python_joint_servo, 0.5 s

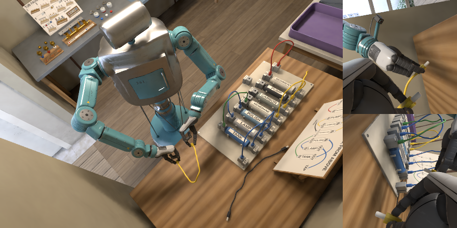R joints 103 15 -138 83 63 13 -6, 553 9 122, 54 24 -80, -22 97 14, 2, tips 15 35 124, 18 59 126, 6 44 63. L joints 24 30 -27 122 37 -54 -64, 517 115 197, 84 1 -55, -3 100 -3, 3, tips 15 -34 124, 16 -59 126, 7 -45 63. Torso joints 361. Base. Camera 861 110 1147, -50 -4 -87, 26 94 -20
right.servo_j([1.790, 0.260, -2.401, 1.445, 1.092, 0.222, -0.107])
right.gripper.move(0.002)
right.move_thumb(0.015, 0.035, 0.124)
right.move_index(0.018, 0.059, 0.126)
right.move_middle(0.006, 0.044, 0.063)
left.servo_j([0.416, 0.517, -0.474, 2.124, 0.654, -0.949, -1.119])
left.gripper.move(0.003)
left.move_thumb(0.015, -0.034, 0.124)
left.move_index(0.016, -0.059, 0.126)
left.move_middle(0.007, -0.045, 0.063)
torso.move(0.361)
base.move(0.000, 0.000, 0.000)

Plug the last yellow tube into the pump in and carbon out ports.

right.servo_j([2.126, 0.314, -2.568, 1.648, 0.626, 0.385, 0.408])
right.gripper.move(0.000)
right.move_thumb(0.018, 0.052, 0.118)
right.move_index(0.019, 0.042, 0.119)
right.move_middle(0.006, 0.045, 0.063)
left.servo_j([0.348, 0.163, -0.541, 1.768, -0.003, -0.804, -0.845])
left.gripper.move(0.000)
left.move_thumb(0.016, -0.051, 0.118)
left.move_index(0.018, -0.042, 0.119)
